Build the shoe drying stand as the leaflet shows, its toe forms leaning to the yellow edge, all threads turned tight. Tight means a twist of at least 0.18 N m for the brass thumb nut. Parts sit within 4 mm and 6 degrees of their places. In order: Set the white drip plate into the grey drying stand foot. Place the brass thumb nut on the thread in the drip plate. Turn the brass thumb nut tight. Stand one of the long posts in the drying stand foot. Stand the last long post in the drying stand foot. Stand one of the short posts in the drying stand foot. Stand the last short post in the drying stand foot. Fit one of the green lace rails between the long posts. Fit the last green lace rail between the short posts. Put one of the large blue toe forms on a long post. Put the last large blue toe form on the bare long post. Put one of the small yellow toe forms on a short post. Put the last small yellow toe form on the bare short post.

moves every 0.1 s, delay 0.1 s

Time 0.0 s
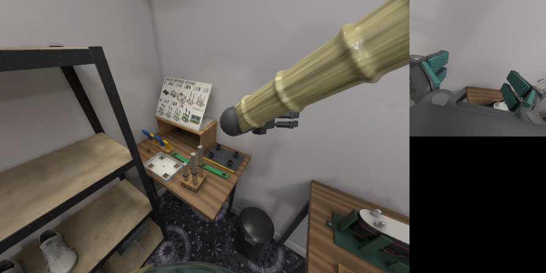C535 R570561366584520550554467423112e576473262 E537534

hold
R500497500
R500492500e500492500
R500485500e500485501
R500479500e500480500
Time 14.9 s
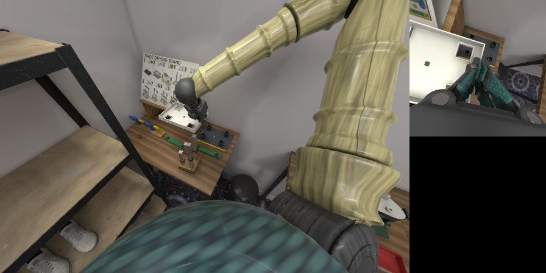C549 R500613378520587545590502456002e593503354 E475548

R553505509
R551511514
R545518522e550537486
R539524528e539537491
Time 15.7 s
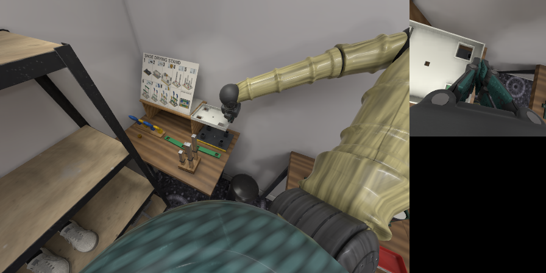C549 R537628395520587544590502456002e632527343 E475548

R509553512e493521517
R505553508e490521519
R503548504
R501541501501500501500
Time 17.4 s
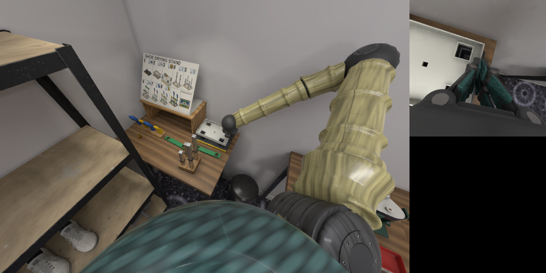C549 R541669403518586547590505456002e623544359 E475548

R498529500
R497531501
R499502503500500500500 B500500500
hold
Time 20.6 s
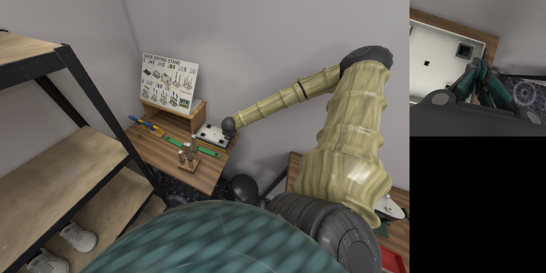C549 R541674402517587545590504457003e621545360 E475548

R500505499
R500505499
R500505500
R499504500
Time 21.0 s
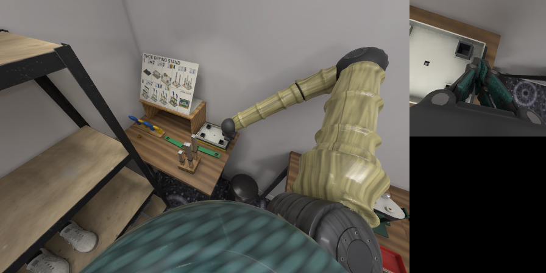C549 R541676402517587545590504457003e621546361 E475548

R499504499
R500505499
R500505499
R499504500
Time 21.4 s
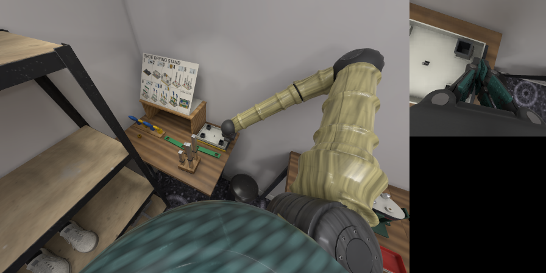C549 R541678402517587545590504457003e620548362 E475548

R500499500
hold
R499499500
R499499499
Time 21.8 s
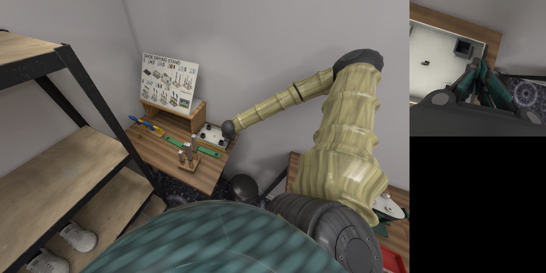C549 R541679402517587545590504457003e620548361 E475548

hold
hold
R500499500500500500510
R500499500500500500508
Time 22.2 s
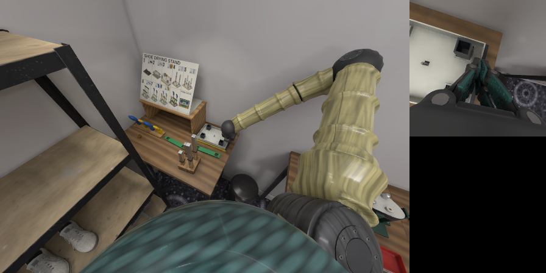C549 R541679402517587545590504457003e620548362 E475548

hold
R499500499
hold
hold
R499488499
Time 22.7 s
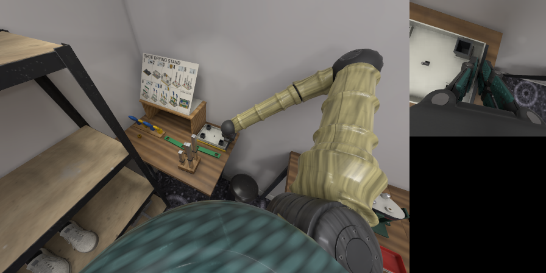C549 R541679402517587545590504457014e619548362 E475548

R496476498
R486468496499500500500
R473466495498500500500
R460470496497500501500
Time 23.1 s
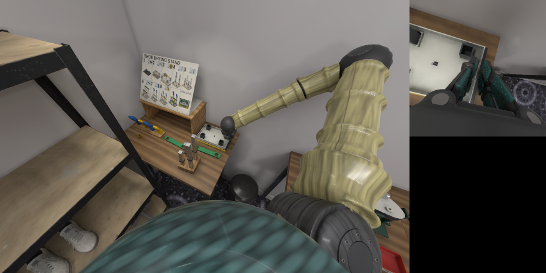C549 R538670401517588545590504457014e620543360 E475548

R452476496497501501500
R449482495497501501500
R447486494496501502532
R447490495496501502500
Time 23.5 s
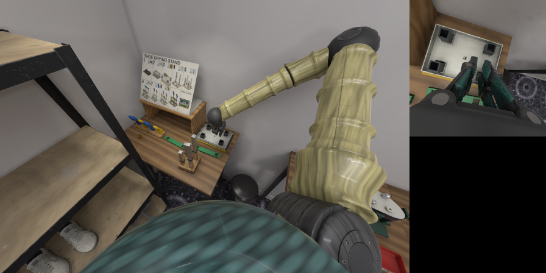C549 R519659399516590541590504456014e605534366 E475548

R446492496496500502500
R446495497495500503500
R446497498495501503500
R446499498495501503500
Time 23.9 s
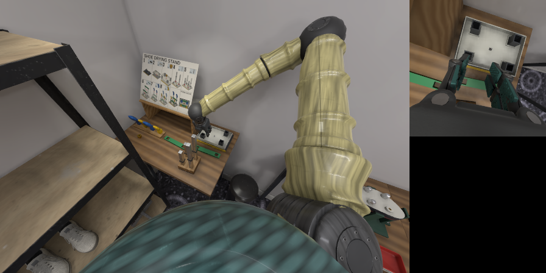C549 R496656396514593535589503455046e585531373 E475548

R445500498495500503500
R446501499495500503500
R446502500496501503500
R446504500496501503500
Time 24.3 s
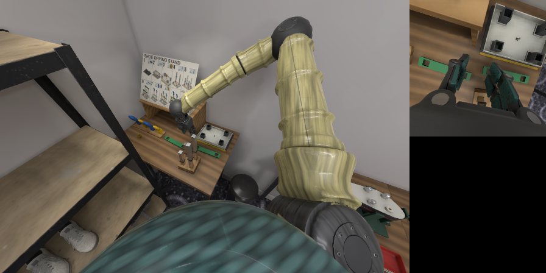C549 R472656395511596527589502454046e564532377 E475548

R446505500495501503500
R447506500495501503500
R447506501495500503500
R447506502495500503500e463521504
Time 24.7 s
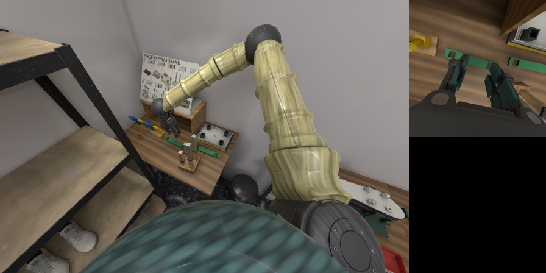C549 R448658395509598519588502452046e545537380 E475548

R447506503496501503500e462521502
R448506505496501503500e462521500
R449505506496500503500e462522499
R452505508497501503500
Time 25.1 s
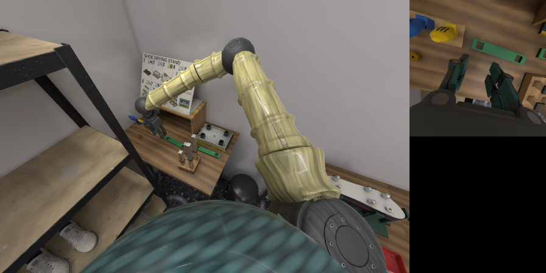C549 R424660396505599511587501451046e527546381 E475548

R456505509498501502500
R460505510498500502500
R463504512498500502500
R467503515498501502500
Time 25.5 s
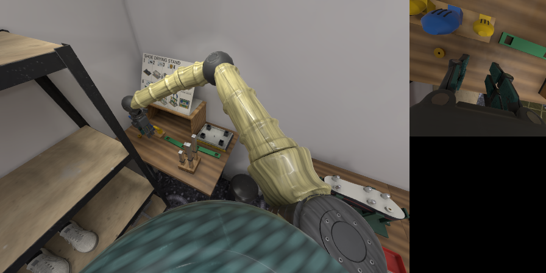C549 R404663399503600506587500450046e511556379 E475548

R470503516
R473504516499500502500
R475506516
R478510516499500501500
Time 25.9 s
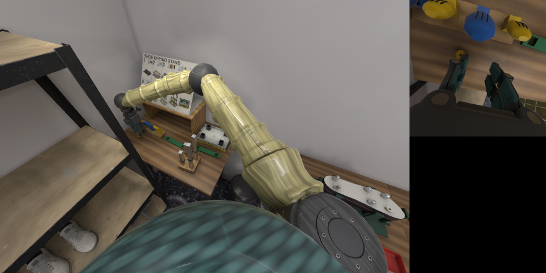C549 R390664405501600502586500450046e498565375 E475548

R480514514
R486517510500500501500
R492517506
R498511504
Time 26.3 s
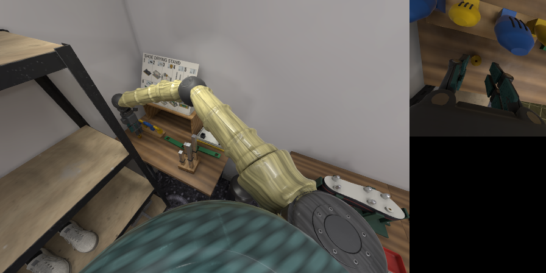C549 R381670410500600500586500450046e488574371 E475548

hold
hold
hold
hold
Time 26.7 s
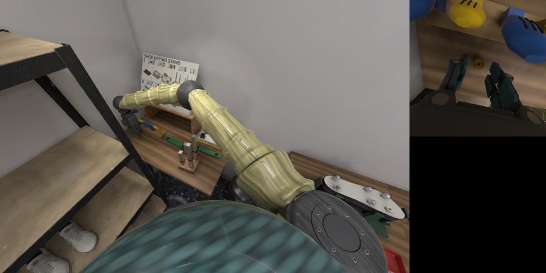C549 R380673411499600500586501450046e487577370 E475548

hold
hold
R501507500500499500500
R501514500499498500500
R501519500
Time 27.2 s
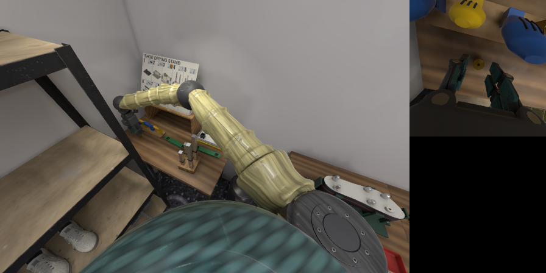C549 R380674412499600500587501450046e487577370 E475548

R500519500500499500500
R500517499
R500512500
R501506501
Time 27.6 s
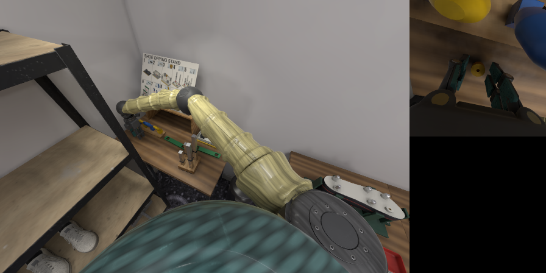C549 R380683411500600499588500452046e485583369 E475548

hold
hold
R500500499500500500472
hold
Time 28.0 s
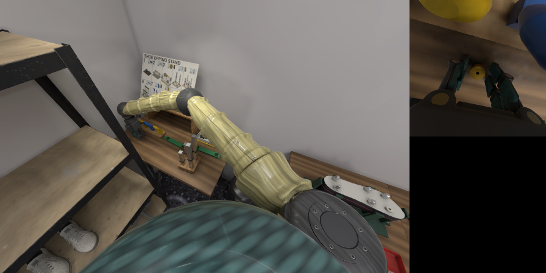C549 R380684412499600500588500452046e485584369 E475548

hold
hold
hold
hold
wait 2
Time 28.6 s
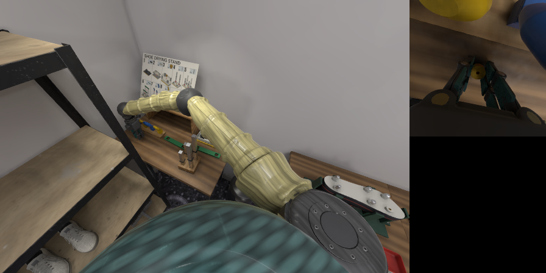C549 R381684411499600500588500452025e485584369 E475548

R501489499500499500500
R503478498500497500500
R510474494500495500500
R516477489500493500500
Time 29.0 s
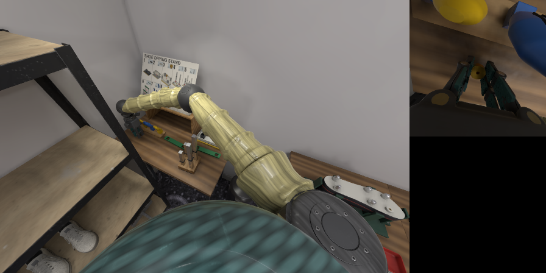C549 R382678411499600500589501454025e487581370 E475548

R521483487500492499500
R524487486499491499500
R527490485499490500500
R530492486499489500500
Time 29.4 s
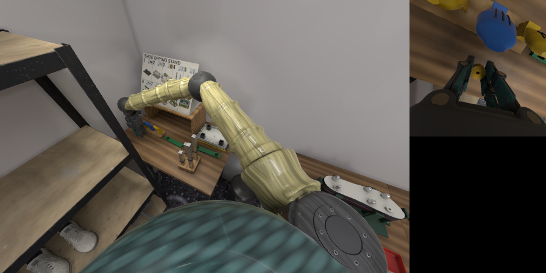C549 R392671405500600501594500466025e498571376 E475548

R534492487499487499500
R537493488499485499500
R539493489499484499500
R541494489499483499500
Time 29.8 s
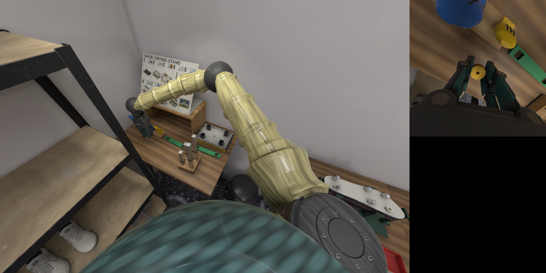C549 R407668399500600500599500487025e514563381 E475548

R541494490500481500500
R541495491500481500500
R539495492499482499500
R538496492499481499500
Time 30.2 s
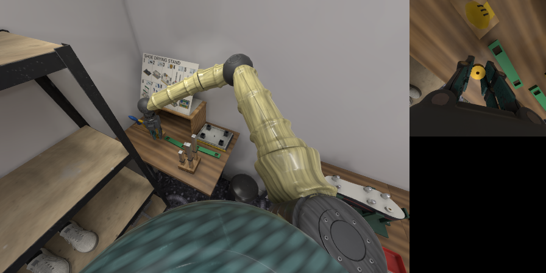C549 R425665395499600501599501515025e532558384 E475548

R537496492499481499500
R537496493499482499500
R537496494500482499500
R537496495500481499500
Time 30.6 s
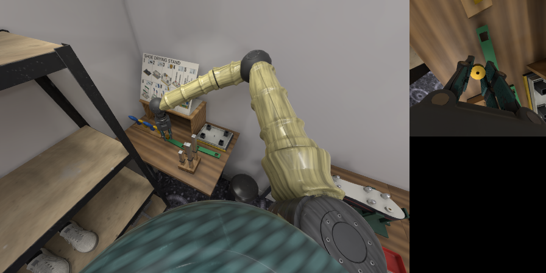C549 R441664392500600500591500542025e548555384 E475548

R536496497499481500500e538499497
R537496498499482500500e539500496
R538497499500482499500e537500495
R537497500500481499500
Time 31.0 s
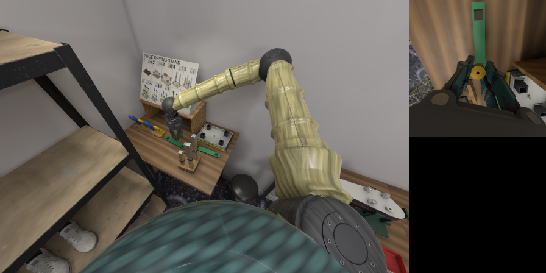C549 R458662391499600500575500566025e565554383 E475548

R537498501500481499500
R538497504500482499500
R538497506499482499500
R539498509499482500500
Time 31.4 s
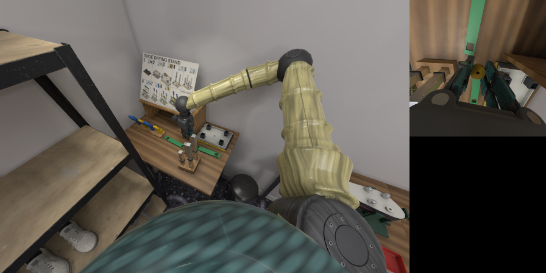C549 R475661393500600501553499585025e581553380 E475548

R540499512500482500500
R541499515500481499500
R541500518500481499500e534508487
R542502521500482499500
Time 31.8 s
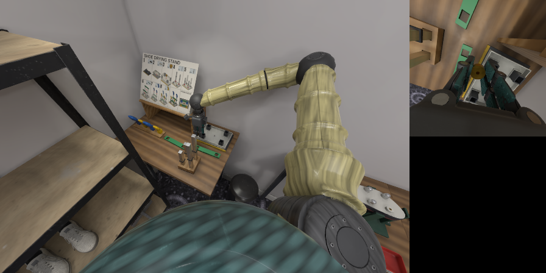C549 R492660399500600500527500596025e597554375 E475548

R544507523500483499500
R543511523500484500500
R535519518500486500500
R524523513500490499500
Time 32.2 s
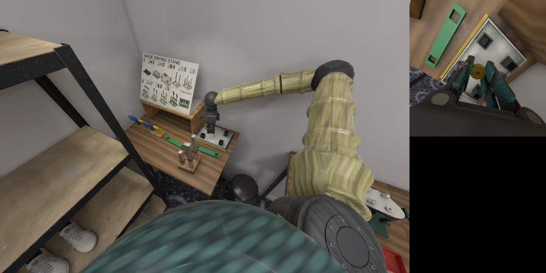C549 R511665409500600500502500600025e612558369 E475548

R512522507501494499500
R503516502501497500500
R500508499
hold
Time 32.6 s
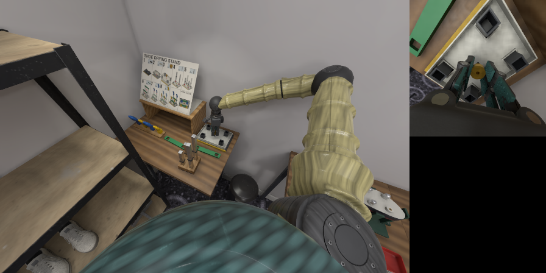C549 R516674412501600500493500600025e614562368 E475548

hold
hold
hold
R499499499500501500500
R500501499500503500500
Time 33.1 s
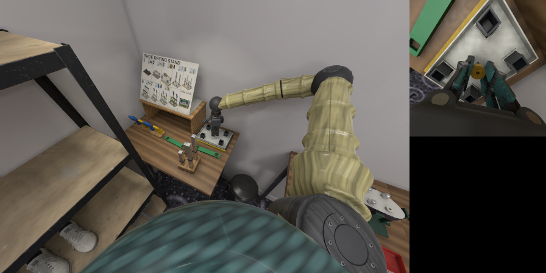C549 R516674412500600500493500600025e614562368 E475548

R500502499500503500500
R500504499
R500505500
R500505500
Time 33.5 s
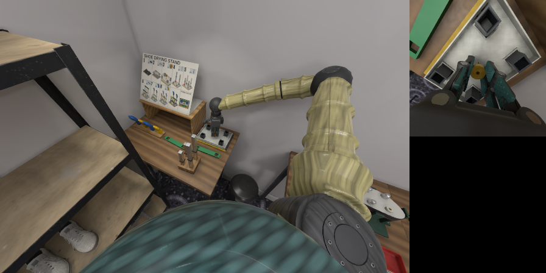C549 R516675412500600500496500600025e614562368 E475548

R499505499
R499505499
R500505500
R500504500
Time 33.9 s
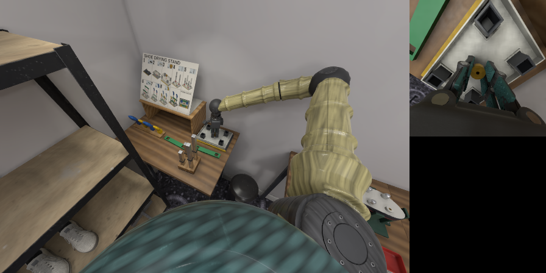C549 R516678412500600500496500600025e613563369 E475548

hold
R500499500
hold
hold
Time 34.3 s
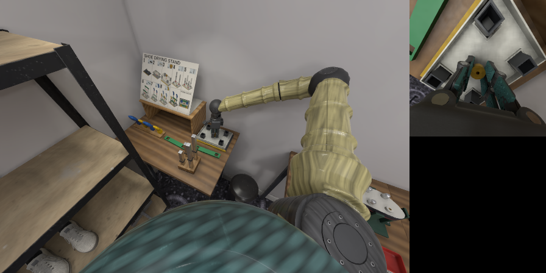C549 R516678412500600500496500600025e613564369 E475548

hold
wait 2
R499500500500503500500
R499500500500509500500
R499500500500525501500
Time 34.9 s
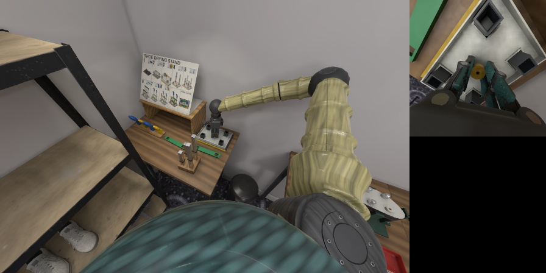C549 R516678412500600500500500600025e613564369 E475548

R500500500501541501500
R500500500501548500500
R500500500500550500500e500501500
R499500500500550500500
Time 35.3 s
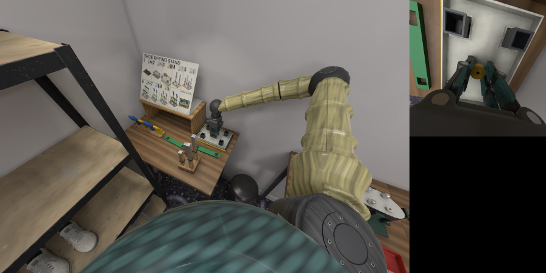C549 R516678412500600500558500581025e613563369 E475548

R499500500501549500500
R500500500501550500500e500501500
R500500500500550500500
R500500500500550500500
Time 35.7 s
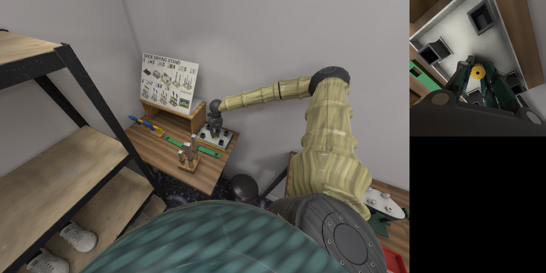C549 R516678412500600500598500518025e613563369 E475548

R500500500501550500500e500500500
R500500500501549500500
R500500500500550500500
R500500500500550500500e500501500
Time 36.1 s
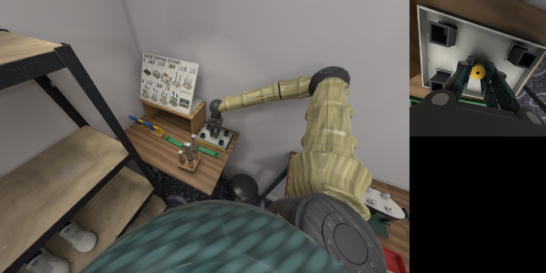C549 R516678412500600500584500446025e613563369 E475548

R500500500501549500500
R500500500501550500500
R500500500501550500500e501503500
R500500500501543500500
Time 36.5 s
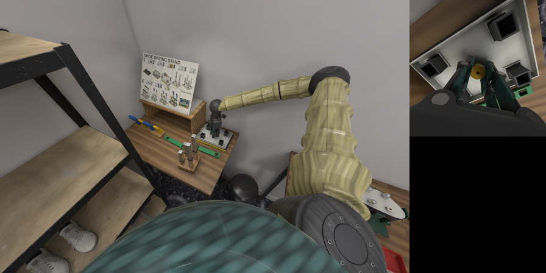C549 R516678412500600500523500403025e613563369 E475548

R500500500500525500500
hold
hold
R500500500501497500513
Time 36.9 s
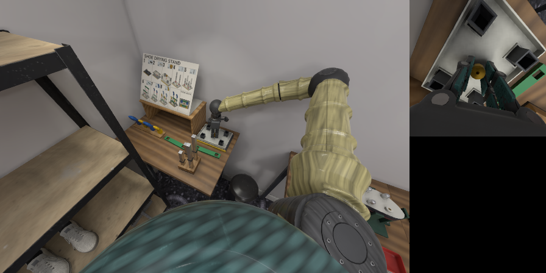C549 R516679412500600500492500400025e613564369 E475548

R500500500501491500500
R499500500500475500500
R499499500500459500500
R499499499500452500500
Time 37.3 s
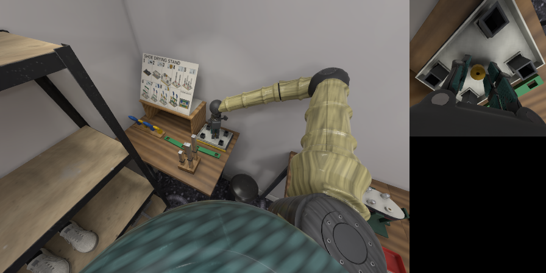C549 R516679412500600500519500402038e613564369 E475548

R500499499500451499500
R500500499500450499500e500502500
R499500499500450500500
R500500499499451500500
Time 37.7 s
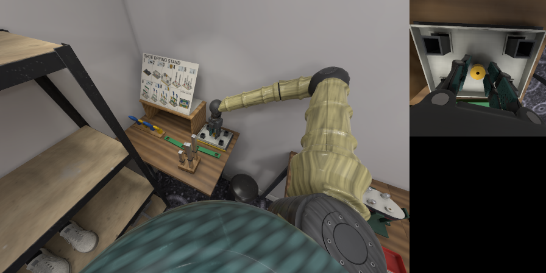C549 R516678412500600500582500442038e613563369 E475548

R500499500500451500500
R499500500500450500500
R499500500500450499500e501503500
R500499500500451499500
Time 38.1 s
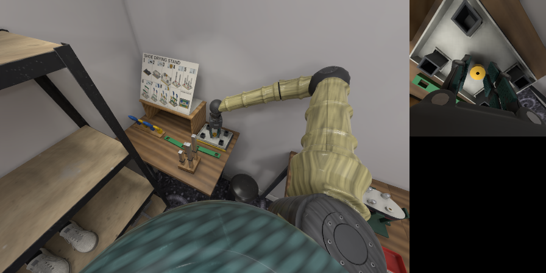C549 R516678412500600500599500514038e613563369 E475548

R500500499500451500500
R499499500500451500500
R499499500500450500500
R499499499499451500500
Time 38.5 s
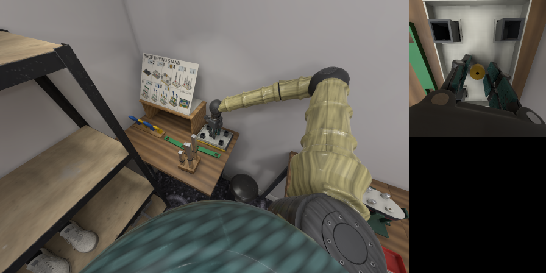C549 R516678412500600501562500578038e613564369 E475548

R500500499499451499500
R500500500500450500500e500501500
R500500500500450500500
R500499499500451500500
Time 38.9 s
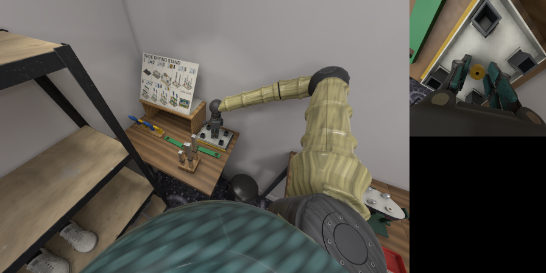C549 R516678412500600500491500600038e613563369 E475548

R499499499500451500500e500501500
R499500500500450500500
R500500500500450500500
R500499500500451499500e501503500
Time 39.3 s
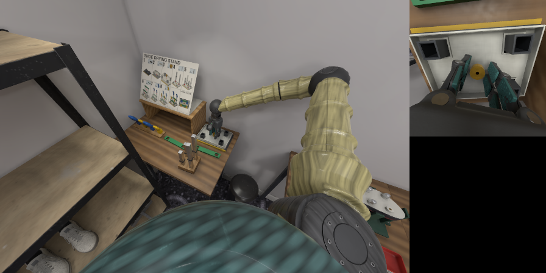C549 R516678412500600500425500566038e613563369 E475548

R500499499500451499500
R500500499500450500500
R499499500500450500500
R499499500500451500500
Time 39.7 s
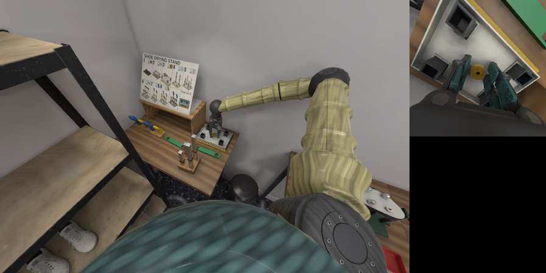C549 R516679412500600500400500496038e613564369 E475548

R499500500500466500500
R500500499500486499500
hold
R499499499500500500500
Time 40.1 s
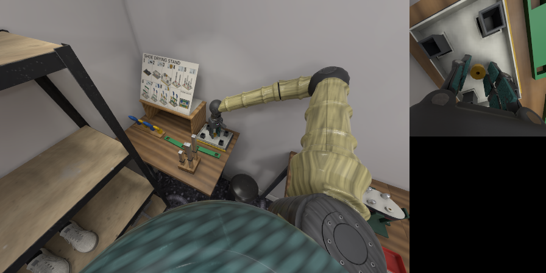C549 R516679412500600500410500456038e613563369 E475548

R499500500500501500484
R500500500500502500500
R500500500500505500500
R500499500500520500500
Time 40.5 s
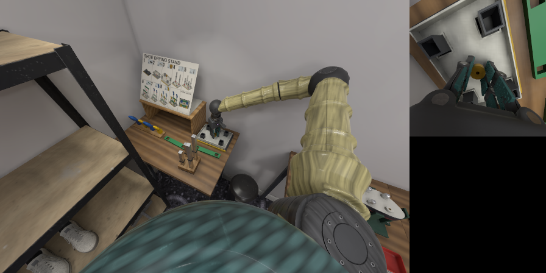C549 R516679412500600500409500459025e613563369 E475548

R500499500500538500500e502502499
R500499499500547500500
R500499499500549500500
R499499499501549500500
